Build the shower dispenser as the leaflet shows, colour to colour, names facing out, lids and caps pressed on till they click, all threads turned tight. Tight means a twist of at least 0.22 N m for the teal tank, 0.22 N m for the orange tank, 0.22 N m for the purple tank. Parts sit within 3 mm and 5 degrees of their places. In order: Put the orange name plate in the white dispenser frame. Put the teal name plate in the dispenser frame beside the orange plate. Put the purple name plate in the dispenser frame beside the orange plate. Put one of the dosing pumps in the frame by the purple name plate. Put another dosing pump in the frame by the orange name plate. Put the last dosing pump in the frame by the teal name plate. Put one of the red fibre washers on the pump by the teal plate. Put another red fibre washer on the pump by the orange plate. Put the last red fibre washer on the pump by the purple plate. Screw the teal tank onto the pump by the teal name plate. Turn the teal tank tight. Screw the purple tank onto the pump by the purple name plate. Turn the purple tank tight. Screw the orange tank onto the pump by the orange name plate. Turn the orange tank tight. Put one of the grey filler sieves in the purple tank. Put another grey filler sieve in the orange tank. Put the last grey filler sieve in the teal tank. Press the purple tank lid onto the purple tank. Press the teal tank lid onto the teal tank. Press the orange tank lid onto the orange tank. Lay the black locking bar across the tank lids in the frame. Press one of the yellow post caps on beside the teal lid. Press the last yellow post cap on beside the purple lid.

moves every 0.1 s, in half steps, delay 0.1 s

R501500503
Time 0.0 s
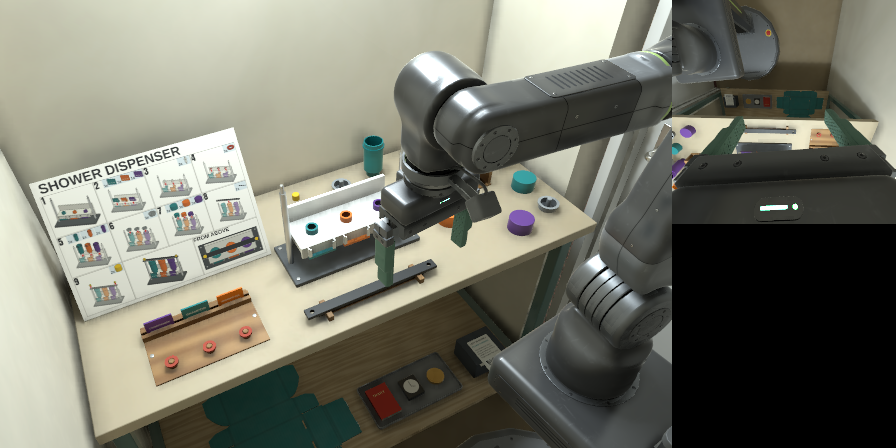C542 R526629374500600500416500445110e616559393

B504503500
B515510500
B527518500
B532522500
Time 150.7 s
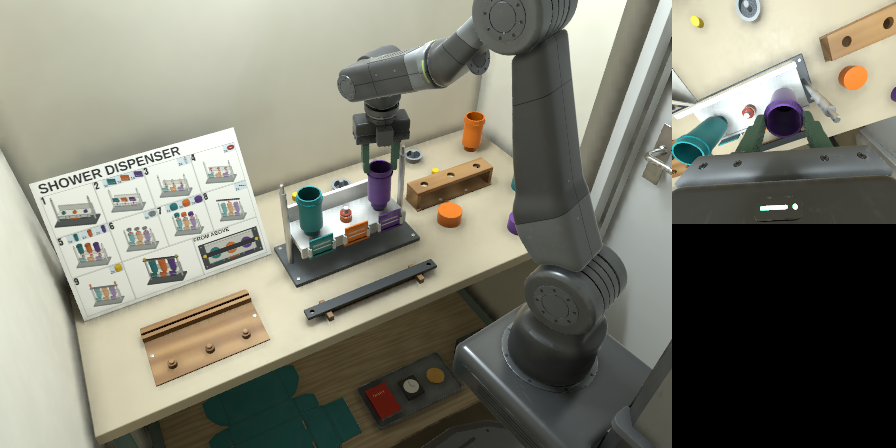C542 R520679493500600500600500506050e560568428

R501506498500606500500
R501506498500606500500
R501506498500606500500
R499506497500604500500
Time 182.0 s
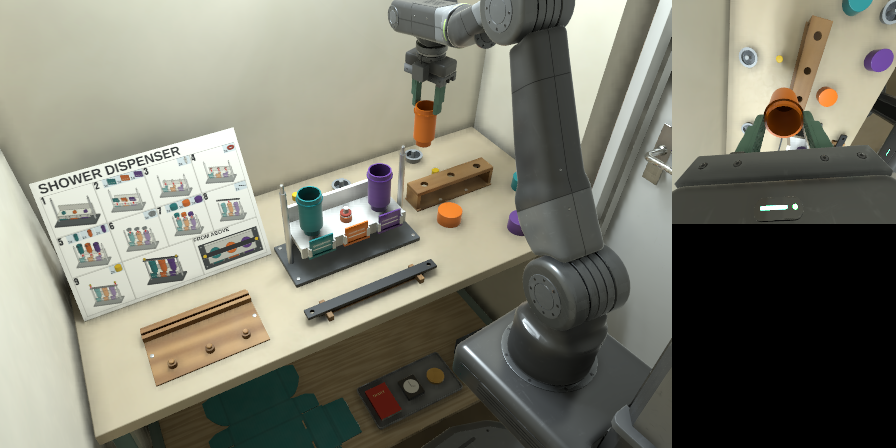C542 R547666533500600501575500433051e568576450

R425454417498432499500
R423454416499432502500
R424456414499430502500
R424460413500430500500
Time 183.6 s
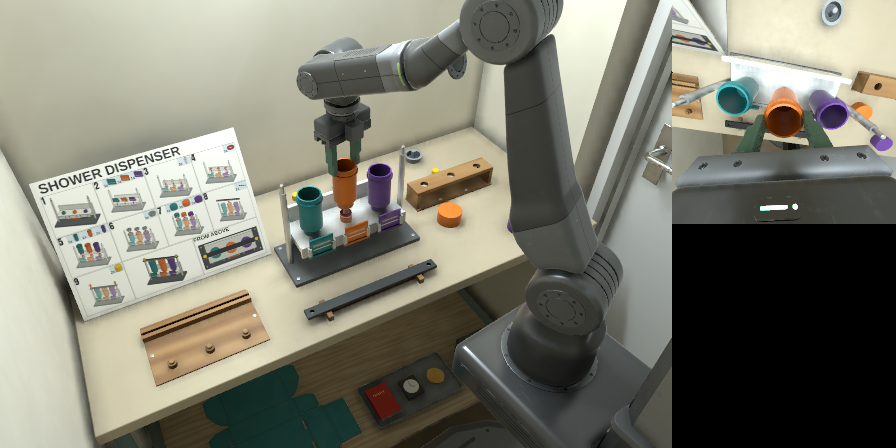C542 R501672483501600500575500566051e555568423

R503512499
R503502499
hold
hold
hold
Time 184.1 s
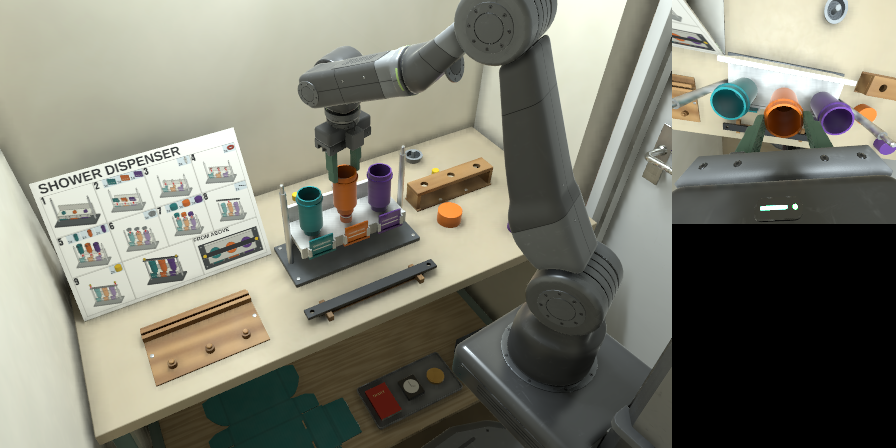C542 R501675483500600500575500566051e554569424

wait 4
R504498499
hold
R504498499
hold
hold
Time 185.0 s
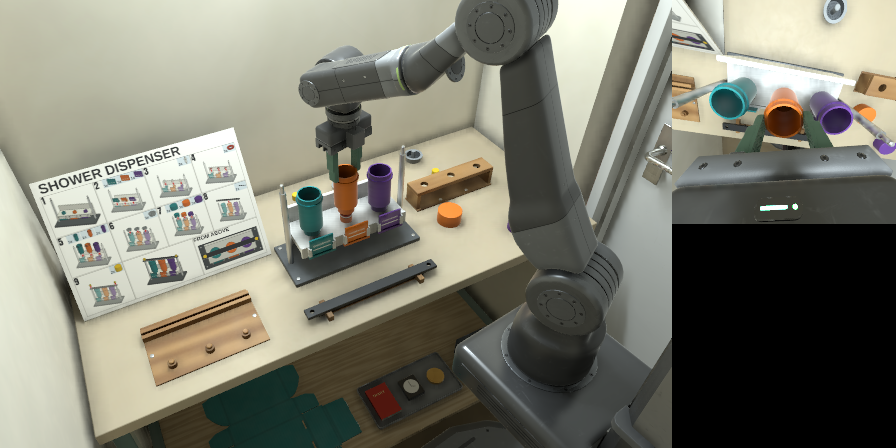C542 R501675483500600500575500566051e554569424

R503500499
R503504499
R501506498
R501508498
R501508498
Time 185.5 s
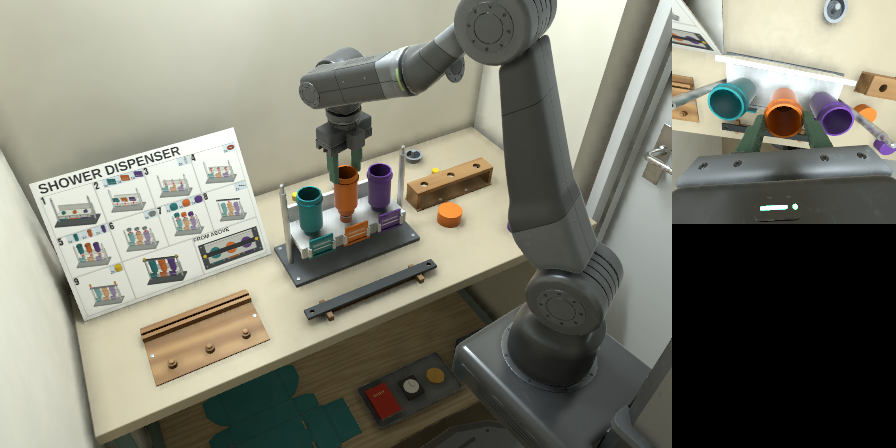C542 R501676483500600500575500566051e554569424

R503508499
R503508499
R503508499
R503508499
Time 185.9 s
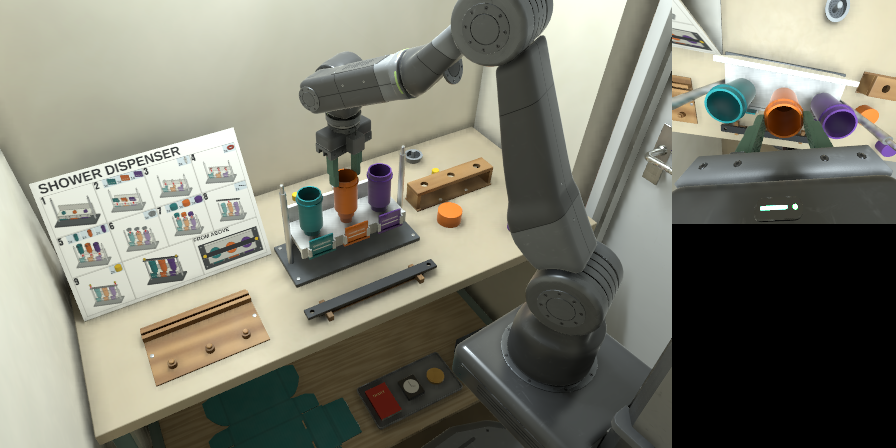C542 R501678483500600500575500566051e553570424

R503508499
R503508499
R503498499
hold
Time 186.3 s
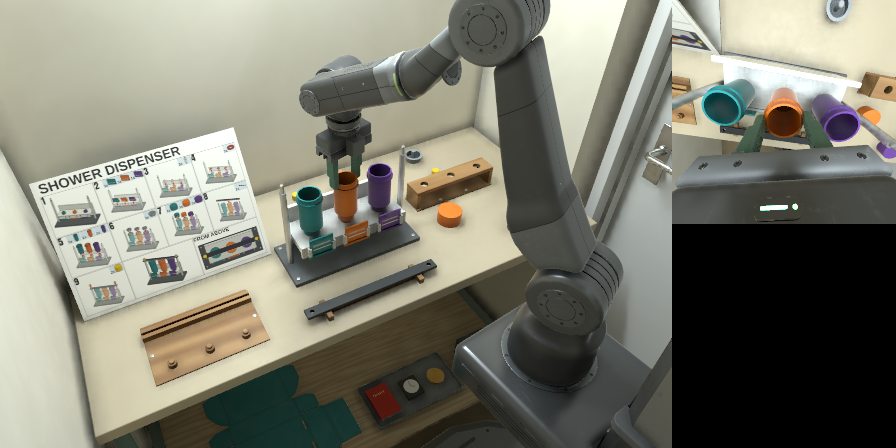C542 R501680483500600500575500566051e552570425

hold
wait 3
R503498499500544500500
R503498499500586500500
R503498499500602500500
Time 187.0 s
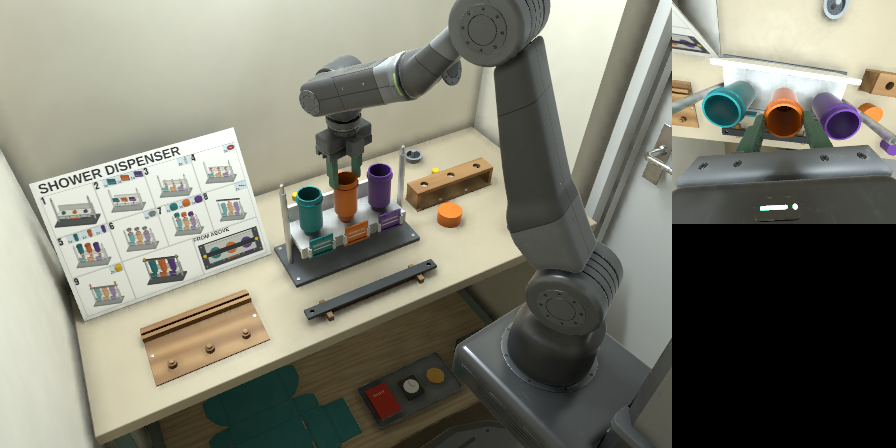C542 R501680483500600500588500548051e552570425

R503498499500604500500
R503498499500604500500
R503498499500604500500
R503498499500604500500
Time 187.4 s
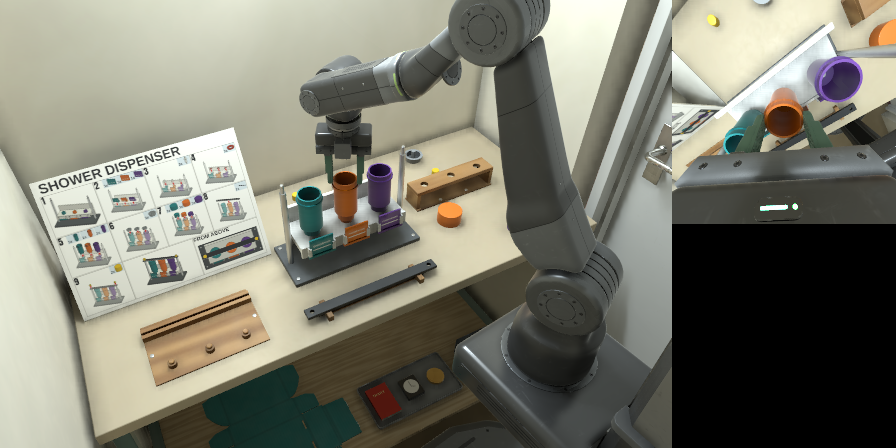C542 R501680483500600500598500483051e552570425

R503498499500604500500
R503498499500604500500
R503498499500604500500
R503498499500604500500
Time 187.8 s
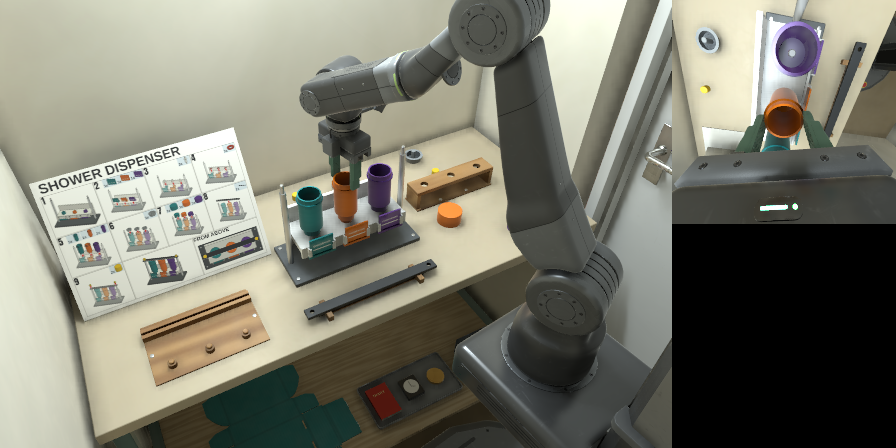C542 R501680483500600500549500413051e552570425

R503498499500604500500
R503498499500604500500
R503498499500604500500
R503498499500604500500
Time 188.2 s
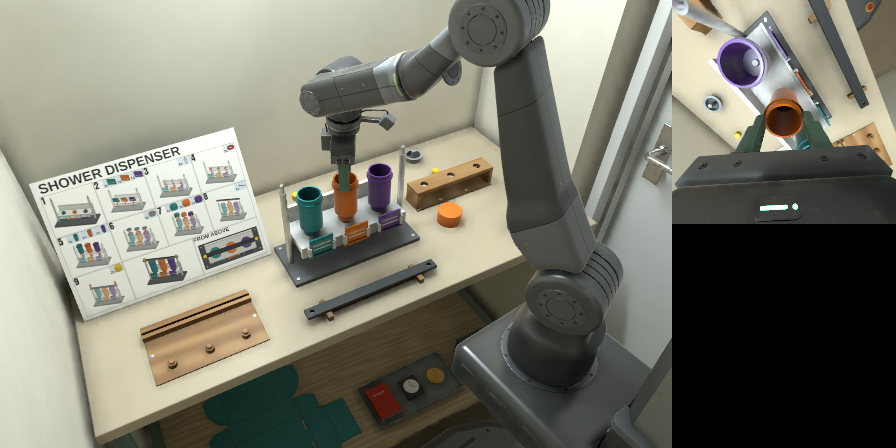C542 R501680483500600500474500403051e552570425

R503498499500604500500
R503498499500604500500
R503498499500604500500
R503498499500604500500
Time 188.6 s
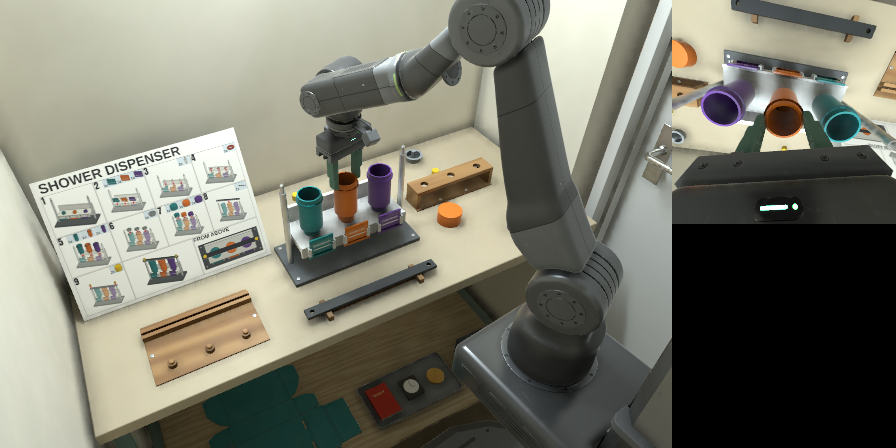C542 R501680483500600500413500450051e552570425

R503498499500604500500
R503498499500604500500
R503498499500604500500
R503498499500604500500
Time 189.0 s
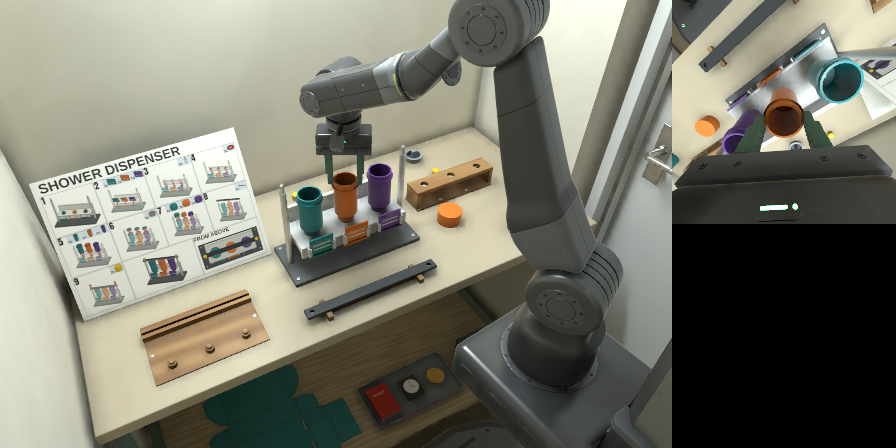C542 R501680483500600500401500516051e552570425

R503498499500604500500
R503498499500604500500
R503498499500604500500
R503498499500604500500
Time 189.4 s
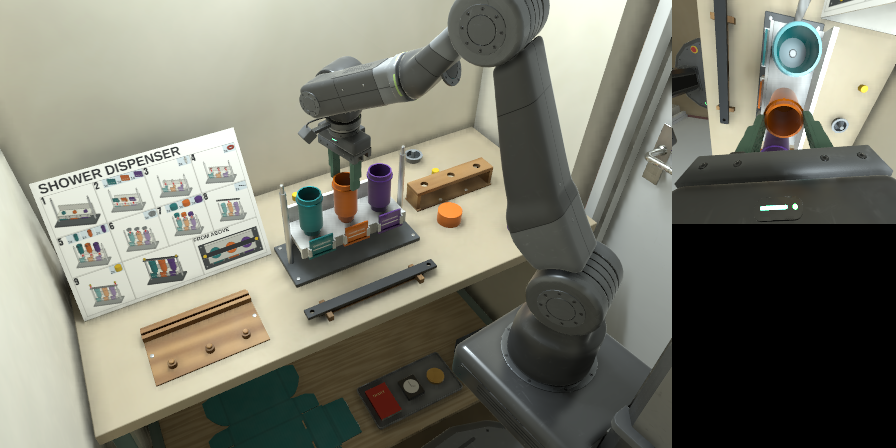C542 R501680483500600500441500581051e552570425

R503498499500604500500
R503498499500604500500
R503500499500598500511
R503498499500562500500
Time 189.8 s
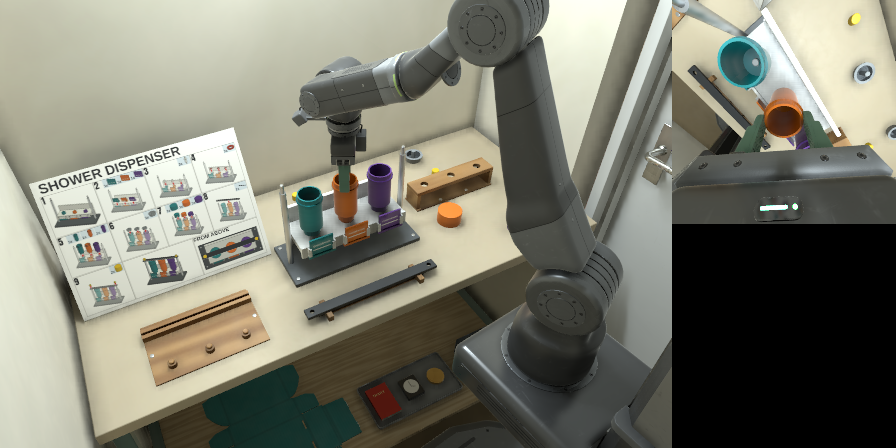C542 R501680483500600500524500597051e552570425

hold
hold
hold
hold
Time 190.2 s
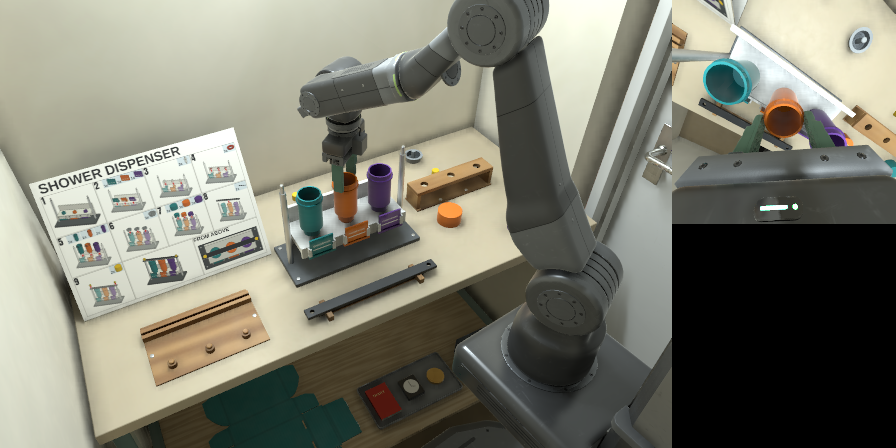C542 R501680483500600500541500591062e552570425

R503500499500492500500
R503500499500456500500
R503498499500418500500
R501498498500400500500
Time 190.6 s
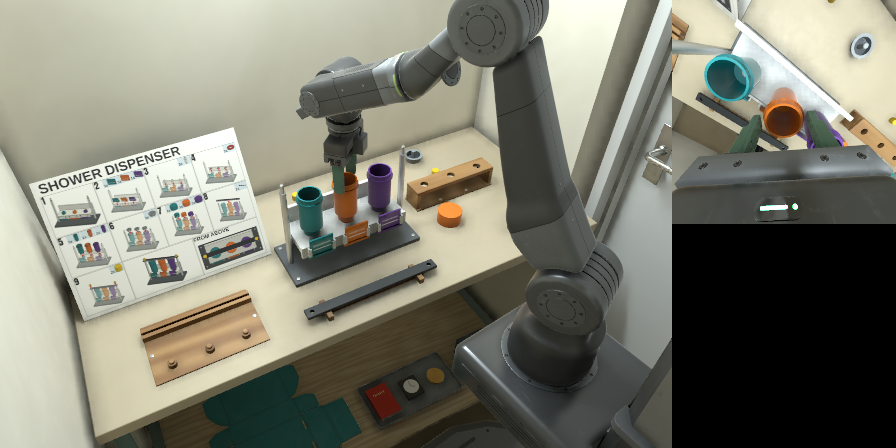C542 R501680483500600500520500598062e552570425

R501498498500398500500
R503498499500396500500
R503498499499396502500
R503498499499396502500
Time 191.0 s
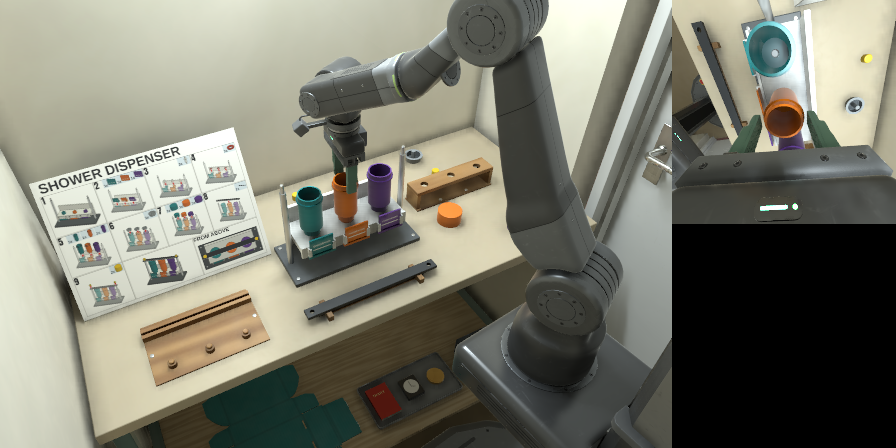C542 R501680483500600500454500589062e552570425

R503500499500396500500
R503500499500396500500
R503498499500396500500
R503498499500396500500
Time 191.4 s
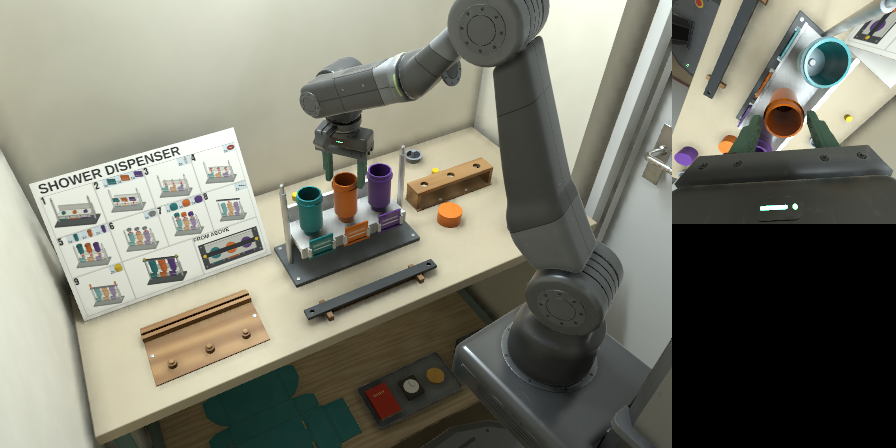C542 R501680483500600500405500531062e552570425

R501498498500396500500
R501498498500396500500
R503498499500396500500
R503498499500396500500
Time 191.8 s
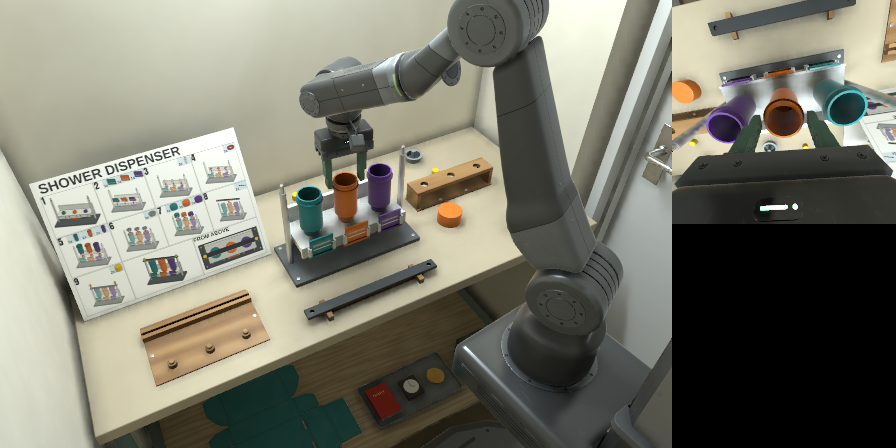C542 R501680483500600500416500446062e552570425

R503498499500396500500
R503500499500396500500
R503500499500396500500
R503498499500398500500
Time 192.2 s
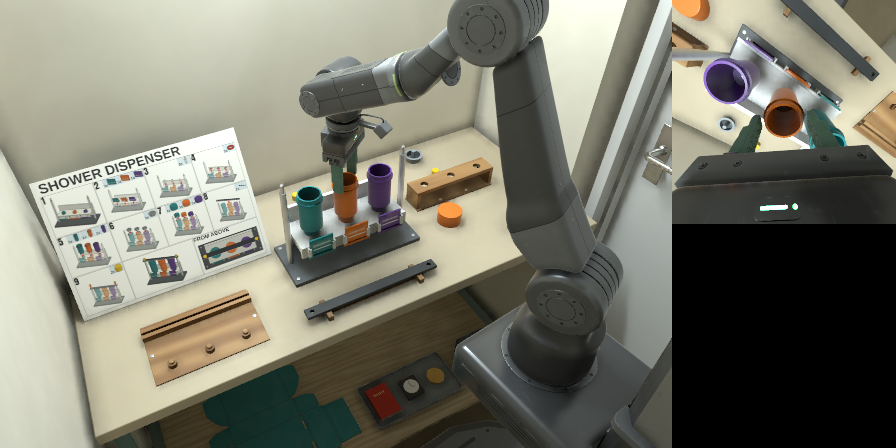C542 R501680483500600500469500405062e552570425

R503498499500398500500
R503498499499396502500
R501498498499396502500
R503498499502396501500
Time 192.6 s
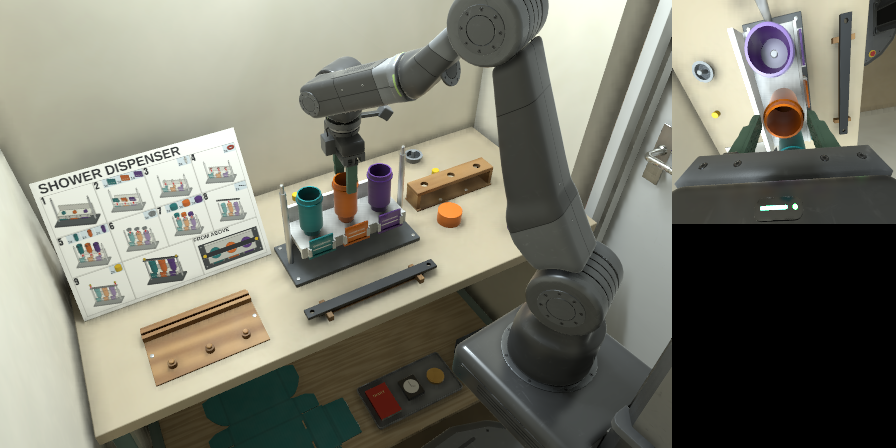C542 R501680483500600499544499410062e552570425

R503498499502396501500
R503498499500396500500
R503498499500396500500
R501500498500396500500
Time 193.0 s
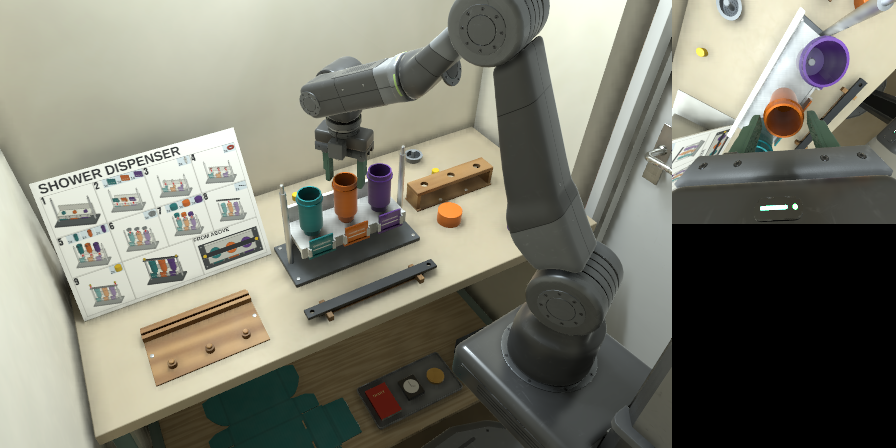C542 R501680483500600500595500468062e552570425

R501498498500396500500
R503498499500396500500
R503498499500404500500
R503498499499440502500
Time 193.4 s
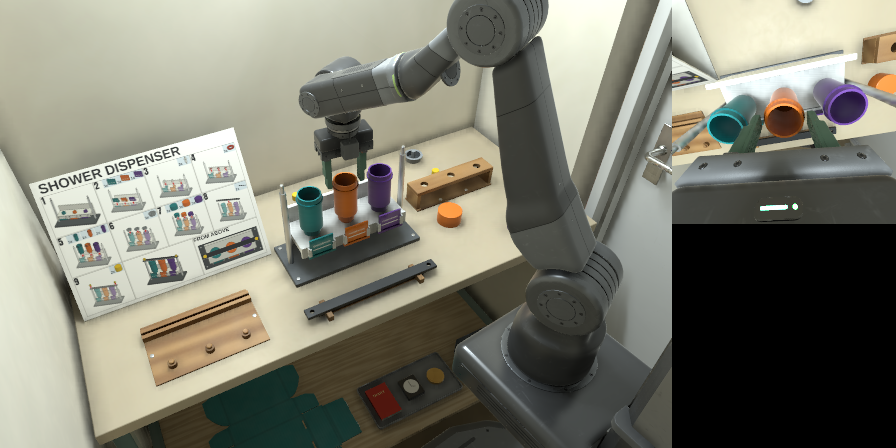C542 R501680483501600500585499552062e552570425

R502498501499478502500
hold
R503500499500500500460
R501500498500500500460
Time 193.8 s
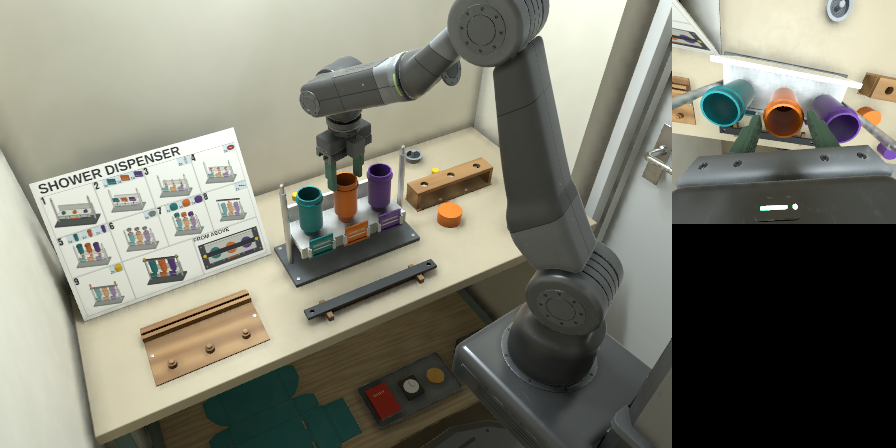C542 R501680483500600500575500566062e552570425

R501498498500500500460
R503498499
R503498499502502501460
R503498499502502501490
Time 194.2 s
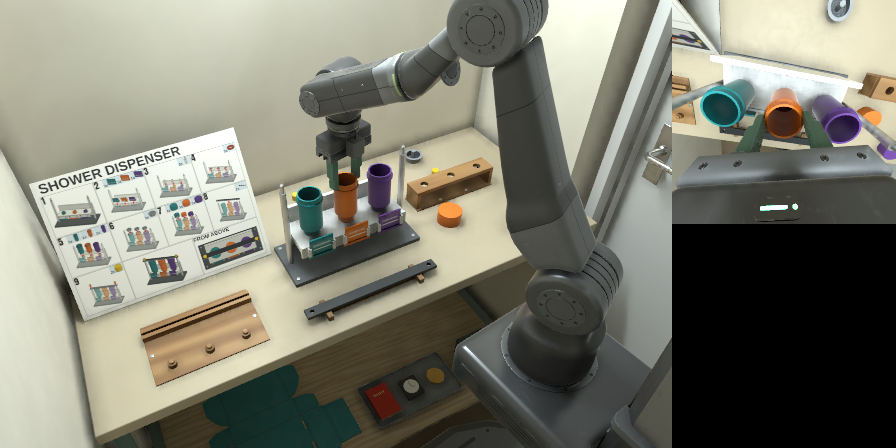C542 R501680483500600500575500566051e552570425

R503498499500500500490
R503498499500500500490
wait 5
R503498499500544500500
R503498499500586500500
